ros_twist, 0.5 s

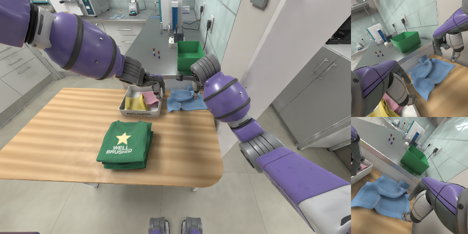R 610 -103 933, 5 -6 -100, 99 -15 6, 21, tips 15 22 125, 15 72 126, 7 44 74, -10 40 66. L 598 65 932, 0 -22 -98, -97 23 -5, 21, tips 15 -21 124, 15 -72 125, 7 -44 74, -10 -40 66. Base. Head 0 52. Camera 160 0 1311, 62 0 -78, 0 -100 0

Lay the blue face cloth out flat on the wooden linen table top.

right_twist: {linear: {x: 0.000, y: 0.000, z: 0.000}, angular: {x: 0.00, y: 0.00, z: 0.00}}
right_gripper: {position: 0.021}
right_thumb: {thumb_x: 0.000, thumb_y: 0.000, thumb_z: 0.000}
right_index: {index_x: 0.000, index_y: 0.000, index_z: 0.000}
right_middle: {middle_x: 0.000, middle_y: 0.000, middle_z: 0.000}
right_ring: {ring_x: 0.000, ring_y: 0.000, ring_z: 0.000}
left_twist: {linear: {x: 0.000, y: 0.000, z: 0.000}, angular: {x: 0.00, y: 0.00, z: 0.00}}
left_gripper: {position: 0.022}
left_thumb: {thumb_x: 0.000, thumb_y: 0.000, thumb_z: 0.000}
left_index: {index_x: 0.000, index_y: 0.000, index_z: 0.000}
left_middle: {middle_x: 0.000, middle_y: 0.000, middle_z: 0.000}
left_ring: {ring_x: 0.000, ring_y: 0.000, ring_z: 0.000}
cmd_vel: {linear: {x: 0.000, y: -0.028}, angular: {z: 0.000}}
head: {pan: 0.00, tilt: 0.00}
